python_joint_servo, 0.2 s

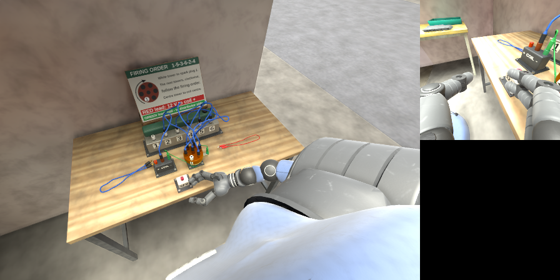R joints -33 54 -10 123 -22 5 123, 455 -228 91, 52 76 -40, 80 -60 -8, 70, tips 0 -47 175, 15 46 177, -15 45 177. Torso joints 938. Base. Head -38 50. Camera 112 -57 899, 51 -40 -77, -62 -78 0
arm.servo_j([-0.574, 0.939, -0.166, 2.141, -0.382, 0.094, 2.147])
arm.gripper.move(0.070)
arm.move_thumb(0.000, -0.047, 0.175)
arm.move_index(0.015, 0.046, 0.177)
arm.move_middle(-0.015, 0.045, 0.177)
torso.move(0.938)
base.move(0.000, 0.000, 0.000)
head.move(-0.669, 0.869)

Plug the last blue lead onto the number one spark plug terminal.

arm.servo_j([-0.494, 0.887, -0.250, 2.202, -0.398, -0.143, 2.062])
arm.move_index(0.015, 0.045, 0.177)
